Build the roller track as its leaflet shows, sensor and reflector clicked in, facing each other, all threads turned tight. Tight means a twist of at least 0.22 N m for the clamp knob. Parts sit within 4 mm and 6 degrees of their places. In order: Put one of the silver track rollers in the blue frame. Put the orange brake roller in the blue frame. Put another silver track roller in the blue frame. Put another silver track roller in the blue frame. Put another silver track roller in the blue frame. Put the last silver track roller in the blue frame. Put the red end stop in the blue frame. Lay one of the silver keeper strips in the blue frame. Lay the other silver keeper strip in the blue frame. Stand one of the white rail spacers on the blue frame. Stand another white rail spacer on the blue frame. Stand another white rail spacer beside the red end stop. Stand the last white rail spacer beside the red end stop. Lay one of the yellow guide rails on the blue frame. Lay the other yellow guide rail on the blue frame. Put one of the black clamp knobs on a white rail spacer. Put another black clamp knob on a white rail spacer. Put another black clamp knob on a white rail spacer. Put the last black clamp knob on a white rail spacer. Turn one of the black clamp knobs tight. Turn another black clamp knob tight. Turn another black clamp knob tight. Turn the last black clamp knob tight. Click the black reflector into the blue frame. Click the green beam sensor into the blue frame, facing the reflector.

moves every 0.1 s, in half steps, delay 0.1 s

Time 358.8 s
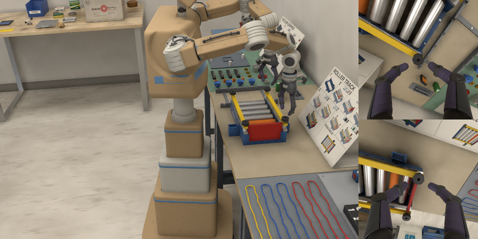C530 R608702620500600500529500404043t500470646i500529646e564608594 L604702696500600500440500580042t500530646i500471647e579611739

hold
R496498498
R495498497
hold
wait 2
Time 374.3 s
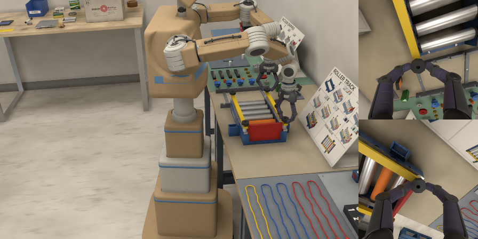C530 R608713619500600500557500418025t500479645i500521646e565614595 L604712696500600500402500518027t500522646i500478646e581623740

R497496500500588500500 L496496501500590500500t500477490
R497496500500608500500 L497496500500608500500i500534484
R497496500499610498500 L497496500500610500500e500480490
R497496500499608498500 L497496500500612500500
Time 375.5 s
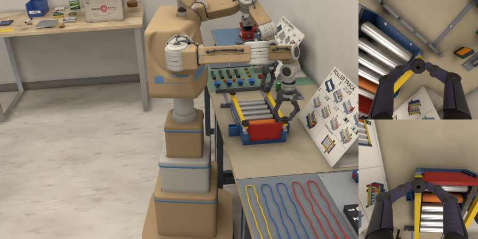C530 R608713620500600500400500506025t500479645i500521646e566624592 L604713696500600500578500562025t500521645i500479646e580611735

R494496499500610500500e501502507 L496496501502614499500e503510500
R494496499500612500500e502504509 L496496501502614499500
R494496499500610500500e501502507 L496496501500612500500e502504499
R494496499500608500500 L496496501500612500500
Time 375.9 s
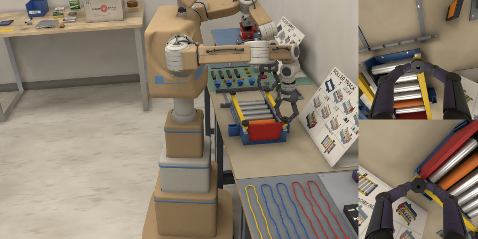C530 R608713619500600500438500579025t500479645i500521646e566623592 L604713696500600500598500481025t500521645i500479646e580611735

R494496499500610500500e501504507 L496496501500612500500e502504499
R494496499502612499500e499498506 L496496501500614500500e500508500
R494496499502610499500e501500504 L496496501500612500500
R494496499500610500500e500502510 L496496501500612500500e499498493
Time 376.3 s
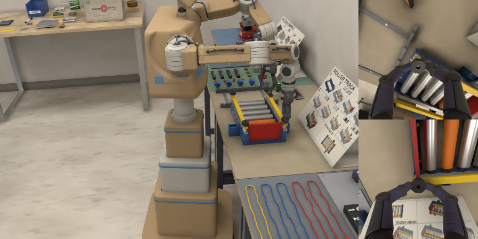C530 R608713619500600500517500599025t500479645i500521646e566623592 L604713696500600500550500413025t500521645i500479646e580612735

R494496499500610500500e500502510 L497498500500612500500e501514502
R496496501500608500500e500504510 L497496503500612500500
R496496501502610499500t500517494i500474490e501502507 L497496500500614500500t500483493i500526489e499502496
R496496501502610499500t500506498i500491497 L497496500500614500500t500494498i500509497
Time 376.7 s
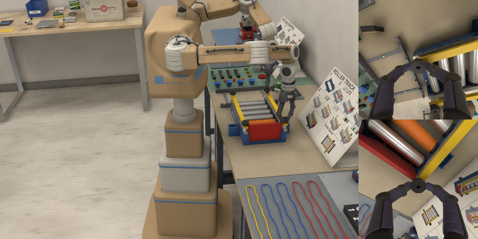C530 R608713619500600499585500553025t500479645i500521646e566624592 L604713696500600500467500406025t500521645i500479646e580611735

R496496501502604499500t500499500i500501500 L497496500500606500500t500501500i500499500
R496496501500564500500t500497500i500503500 L497496500500564500500t500503500i500497500
Rt500497500i500504500 Lt500505500i500496500
L498498501498504501500
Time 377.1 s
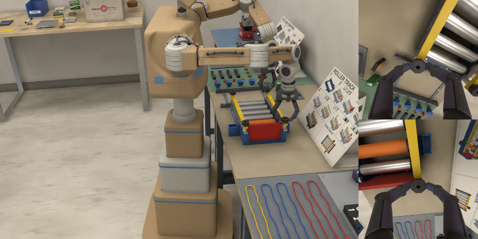C530 R608713620500600500599500487030t500477645i500523646e566626592 L604713696500600501414501450030t500523645i500477647e579609733

R496498498500500500500 Lt500502500i500497500
Rt500498500i500502500 Lt500501500
R496498498500492500500t500498500 L497496500502490499500
R496496498500454500500t500498500e502482509 L497496500502452499500
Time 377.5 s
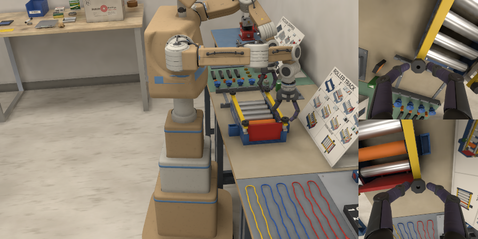C530 R608713620500600500599500485035t500475646i500526646e566626592 L604713696500600500413500451037t500527645i500473647e579609734

R494496499500412500500 L494498499500410500500t500501501
R494496499500392500500 L496498501499390498500
R497496500500390500500 L498498501499386498500
R497496500500392500500 L498496501500388500500
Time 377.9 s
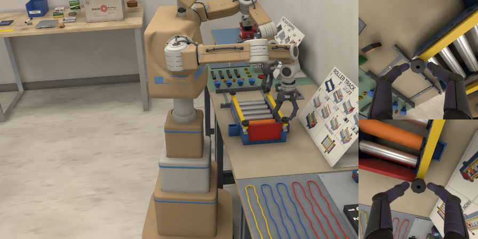C530 R608713619500600500592500540038t500473646i500527646e566622592 L604713696500600500453500412038t500528646i500473647e580612736

R496498498500388500500 L497498500500386500500
R494498499500388500500 L497498500500386500500
R494496499500390500500 L497496500500386500500
R496496501500390500500e501498507 L497496500500386500500
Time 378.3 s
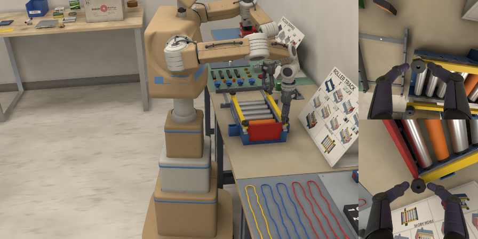C530 R608713619500600500532500595038t500473646i500527646e565618593 L604713696500600499536499407038t500528646i500473647e581618739

R497496500500392500500 L497498500500388500500e501504494
R497498497500392500500e501506504 L497498500501388502500
R496496498500388500500e501510502 L496498498500386500500e499502493
R494498499500390500500e501510502 L494498499500388500500e498494491
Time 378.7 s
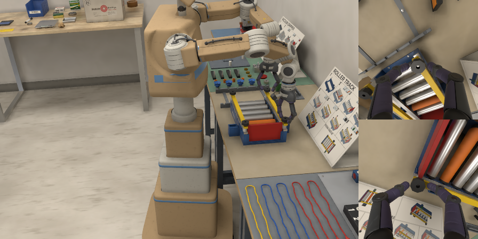C530 R608712620500600500451500587038t500473646i500527646e565616594 L604712696500600500594500467038t500528646i500473647e581620739

R497494500499390498500 L497494500500386500500
R497498500500392500500e501504507 L497496500500388500500e502506496
R497496500500392500500e500512503 L498498501500388500500e502500493
R496498498500392500500 L497498500500388500500e499500493
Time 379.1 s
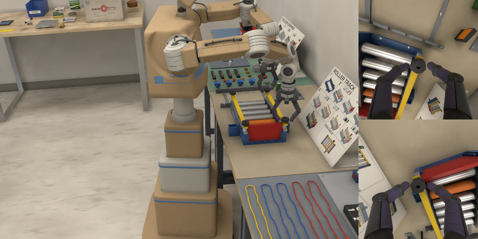C530 R608712620500600500402500521038t500473646i500527646e565616594 L604712696500600500586500550038t500528646i500473647e581620739

R496498498500388500500e501504504 L497496500500386500500e501502494
R497496500500390500500 L496496501500390500500e499496493
R496498498500390500500e501506504 L497496500500388500500
R497496500500390497500e500510500 L497496500500386500500e499502493
